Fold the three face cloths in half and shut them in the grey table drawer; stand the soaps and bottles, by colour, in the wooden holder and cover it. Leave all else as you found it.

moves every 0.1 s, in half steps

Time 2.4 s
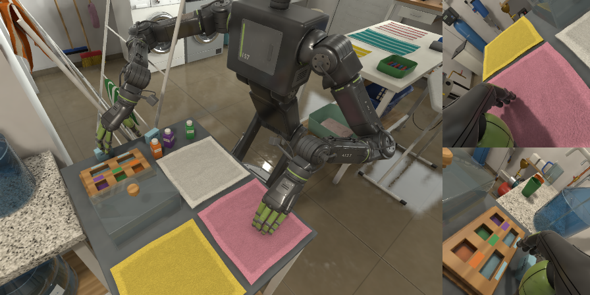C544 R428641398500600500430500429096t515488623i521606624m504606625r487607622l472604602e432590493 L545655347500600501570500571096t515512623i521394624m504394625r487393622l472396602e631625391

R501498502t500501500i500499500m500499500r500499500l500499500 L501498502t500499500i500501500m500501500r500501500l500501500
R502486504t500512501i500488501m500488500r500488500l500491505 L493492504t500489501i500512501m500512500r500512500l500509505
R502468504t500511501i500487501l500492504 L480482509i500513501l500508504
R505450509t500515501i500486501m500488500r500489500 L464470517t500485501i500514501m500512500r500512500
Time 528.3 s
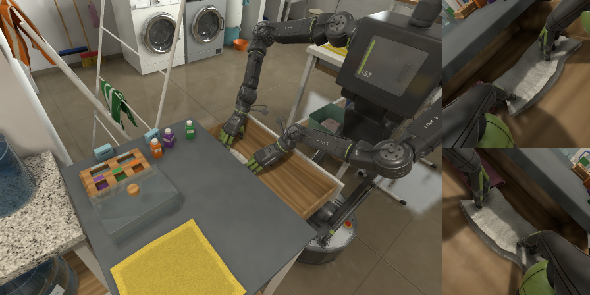C544 R526687451506600499436503423096t515491624i521605624m504614623r488606621l472602603e555595531 L552688421499599514596497528096t515510624i521397625m505385622r487396622l472398604e627616366

R493502496i500495502m500494502 L496502491m499508502
R493502496m500494501 L496504489m499508502
R493504496m500494501 L496504489i500497499m499507502
R493504496m499495501 L496504489i500495499m498507502
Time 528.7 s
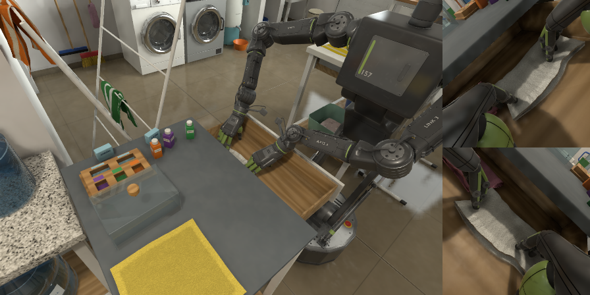C544 R525687450505600499437502423096t515491624i521600626m505607624r488602622l472602603e554595530 L551688419499599514596497528096t515509624i521403627m505393624r487396622l472398604e627615366

R493502496i500502499m499495501 L497504487i500494498
R491502496r499501499 L497504487i500493498m498505501
R491504496i500504499m499497501r499502499 L496504487i499495498
R493504496i500506498 L496504487
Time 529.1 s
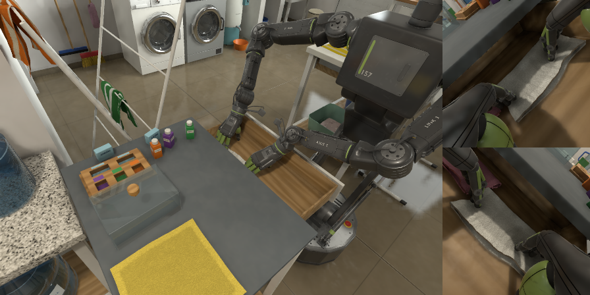C544 R523687449506600499437503423094t515491624i521597627m504602625r487602622l472602603e553596529 L549687418498599514596498528096t515509624i521395624m504399625r487396622l472398604e627615366

R493502496i500508498r500502499 L497504487
R493502496i500506498r500502500 L497504487i500498499m498499500
R493502496i500506498m499501500 L496504487m498498501
R494502495m499502500 L495504488m498497500
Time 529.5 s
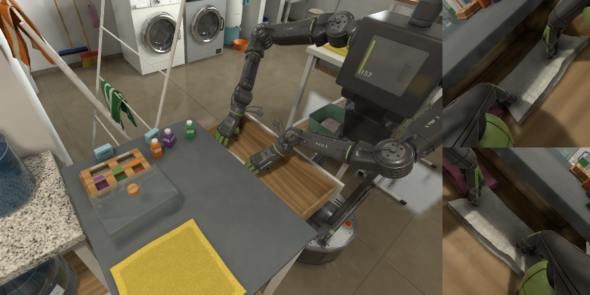C544 R521687448506600499437503423096t515491624i521604625m504601626r487604622l472602603e553596528 L548687416498599514596498528095t515509624i521399626m504400625r487396622l472398604e627615365

R492504494r501500500 L494504490m499496500
R492502494m499503500 L494504490i500495498m499495500
R494502495 L494502490
R494502495i500499500m499503500 L494502490m500495500
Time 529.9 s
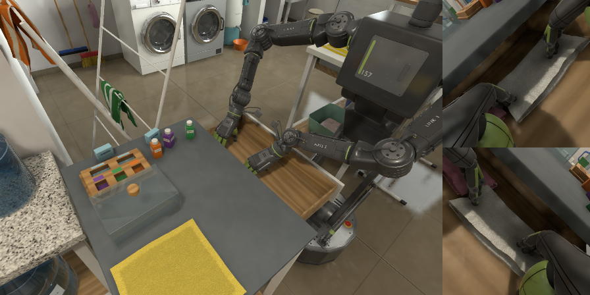C544 R519687446506600499437503423096t515491624i521606624m504602625r488604622l472602603e552597526 L546687414499599514596497528096t515509624i521398625m503398625r487396622l472398604e626614366

R492502494m500503500 L496504491i501495497
R492502494m500503500 L495504493
R494502495 L493502492i501495497
R494502495i500499501m500504500 L494502490i500494497
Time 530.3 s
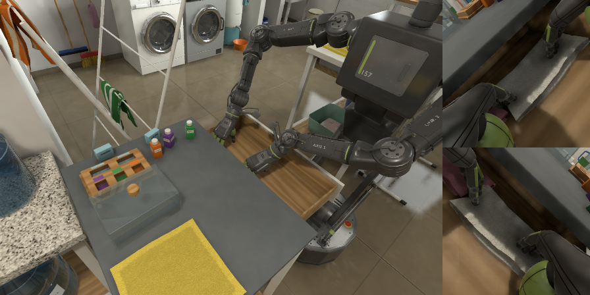C544 R517687445506600499436503423096t515491624i521605624m504602625r488604622l472602603e551597525 L545687413499599514596497528096t515509624i521397625m504396625r487396622l472398604e626614366

R494502495 L495502493i500494497
R494502495i500498501 L495502493i500494497
R495502493 L495502493i500494497
R495502493 L495502493i500494497
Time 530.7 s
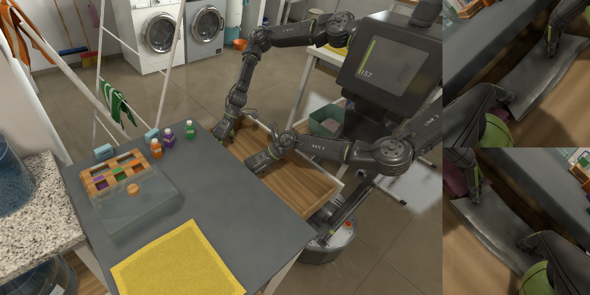C544 R515687444506600499436503423096t515491624i521604625m504604625r488604622l472602603e550598523 L543687411499599514596497528096t515509624i521395624m504396625r487396622l472398604e625613367

R496502496i500498500 L495502493i500497498
Li500501500m500499500
Ri500499500 Li500502501m500499501
hold
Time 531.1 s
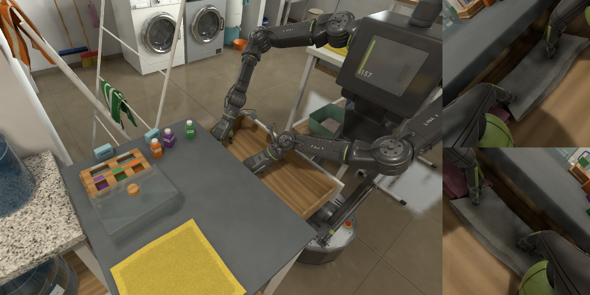C544 R514687443506600499436503423096t515491624i521603625m504604625r488604622l472602603e550598522 L541687410499599514596497528096t515509624i521398625m504396625r487396622l472398604e625613367

Lm499500501
Rm499502500
hold
R504494500i500498500 L505496498
R507480499 L507480499502498496500e507506495
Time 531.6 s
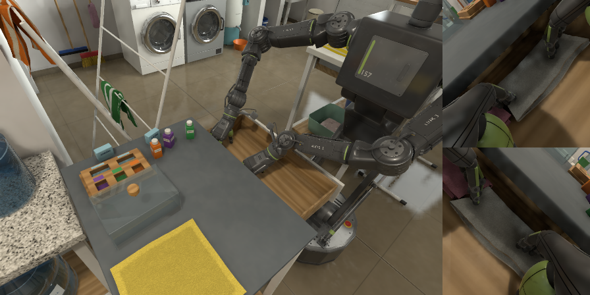C544 R514687443506600499436503423096t515491624i521602625m504604625r488604622l472602603e550597522 L542687410499599514596497528096t515509624i521397625m504396626r487396622l472398604e625613367

R521472508499500497500i500497501m500501500 L521474508502492496500m500500499e521522495
R547472523495502497500i500501500m500499500 L543476526501488503500m500501499e530538497
R558474531493502496500i500502500m501498500 L551476532499486506500m501501499e530532497
R551470523491502496500 L544472524497486505500
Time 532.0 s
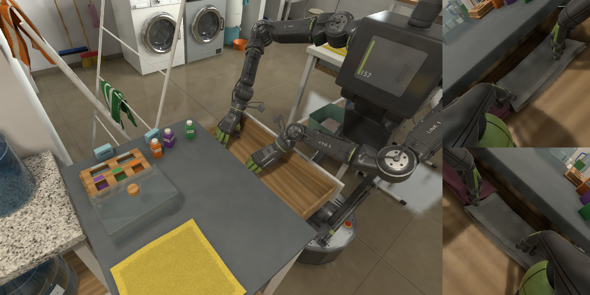C544 R523680447508600495436501423096t515491624i521602625m504604625r488604622l472602603e553593530 L550681415496599514593499537096t515509624i521397625m504397625r487396622l472398604e631619365

R533458510491502496500 L528458512498486504500
R519440498493504496500 L516440504501486503500
R511426492495502497500 L509426496501488503500
R513422488495502497500 L510424489501490503500e491476482
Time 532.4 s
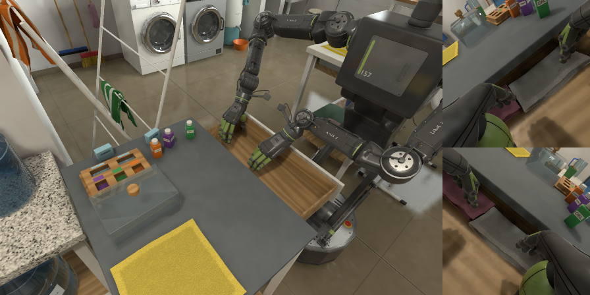C544 R527667447510599490434499425096t515491624i521603625m504604625r488604622l472602603e556587536 L553668415492599513589501546096t515509624i521397625m504397625r487396622l472398604e632618363

R513422479 L511424483499494502500e492470476
R511424470 L512424472e497468470
R510438462499498502500 L510436462e504472466
R509456455 L507456454499500502500e511478465
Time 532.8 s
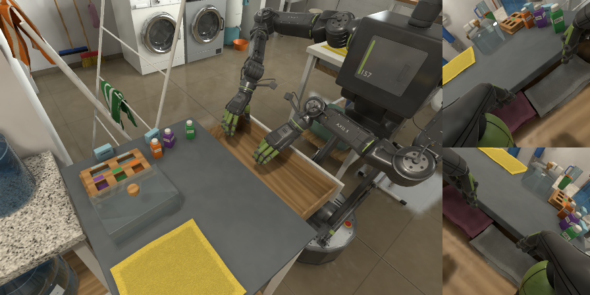C544 R529653440510599488434498425096t515491624i521603625m504604625r488604622l472602603e555583536 L554654408491599512588502548096t515509624i521397625m504397625r487396622l472398604e631612356

R508472448 L507472450
R506480443 L507480445
R505486436 L507486436
R506490429 L505488431
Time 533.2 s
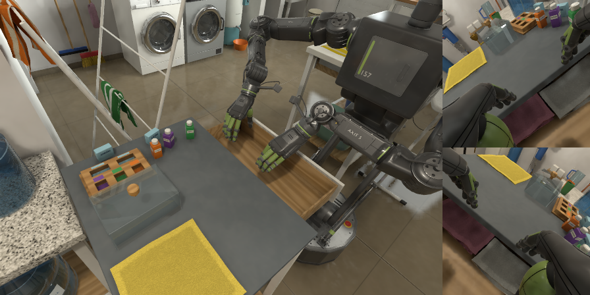C544 R530650429510599489434498425096t515491624i521603625m504604625r488604622l472602603e550588528 L555651397491599512588502548096t515509624i521397625m504397625r487396622l472398604e637609348

R504490426 L503490428
R502492425e474524431 L502492425e531480464
R501492422e474520427 L501494422
R502494420 L501494422
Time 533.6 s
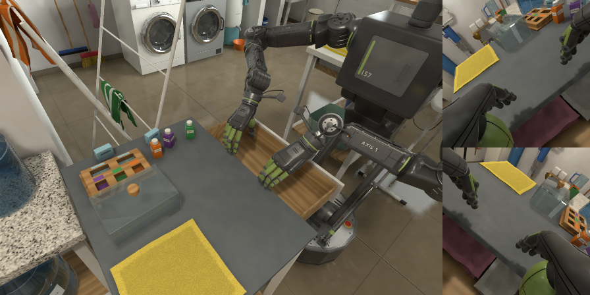C544 R530648410510599488434498425096t515491624i521603625m504604625r488604622l472602603e544594513 L555649379491599512588502548096t515509624i521397625m504397625r487396622l472398604e644605340

R501496422 L501494422
R500496424 L498494423
R499498426 L499498426
R501498427 L501498427501500498500
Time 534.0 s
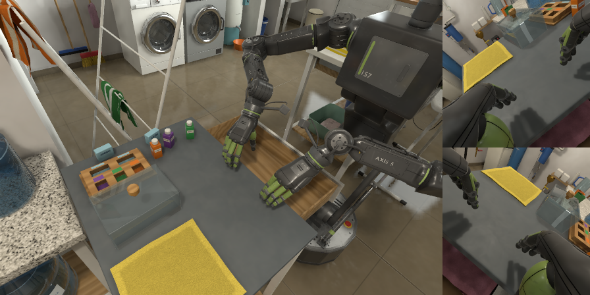C544 R529648393510599489434498425096t515491624i521603625m504604625r488604622l472602603e541598497 L554649362491599512588502548096t515509624i521397625m504397625r487396622l472398604e650603335

R502498425500502500500 L502498425
R502498425 L504498426e519484485
R502498425500500500500 L502500425503500499500e513482487
R499502426 L499500426e507484490
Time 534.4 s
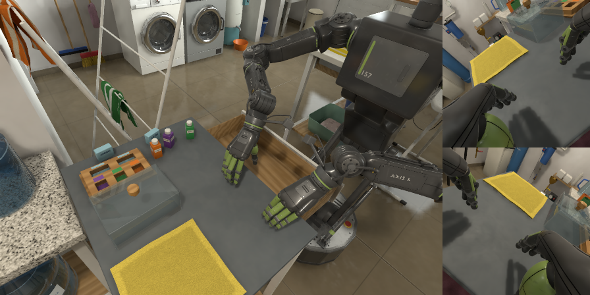C544 R529649377511599489434499425096t515491624i521603625m504604625r488604622l472602603e542600480 L554649346493599514588500547096t515509624i521397625m504397625r487396622l472398604e654599332

R495502428501500498500 L494500428
R488500434 L489500432
R479500438500500500500 L481502439501500498500
R470502443500500500500 L471502445
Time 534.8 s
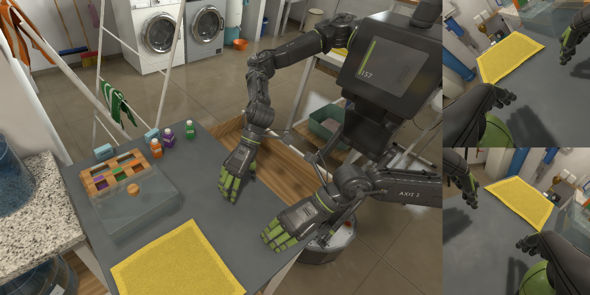C544 R525649362512599490434501425096t515491624i521603625m504604625r488604622l472602603e545600464 L550650331493599515588499547096t515509624i521397625m504397625r487396622l472398604e653597331

R464504446501500498500 L463502448501500498500
R459504448 L459504448
R461504454500500500500 L462504454
R468504466 L470504465500498500500
